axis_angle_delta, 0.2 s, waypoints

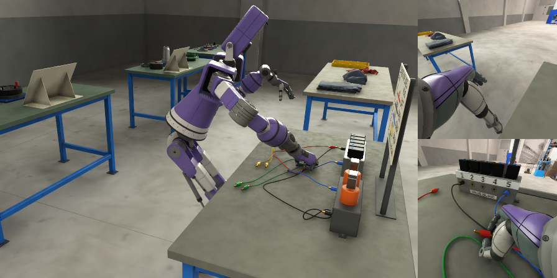R 510 -234 -4, 6 48 -88, 99 -12 0, 12, tips 18 28 106, 18 66 108, 7 44 74, -10 41 66. L 438 412 179, 35 -35 -87, -71 -70 0, 96, tips 15 12 123, 21 -106 124, 4 -106 125, -13 -107 122. Base. Camera 251 -1912 739, -12 93 -35, 99 14 3

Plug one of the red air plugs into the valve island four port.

right position: 0.0 0.0 -0.2; rotation: -0.98 0.02 0.19 0.1; gripper: 1.3; thumb: 0.0 -0.1 0.0; index: -0.1 0.1 0.0; middle: -0.1 0.0 0.0; ring: 0.0 0.0 0.0
left position: 0.1 0.0 0.0
base: 0.0 0.0 0.0
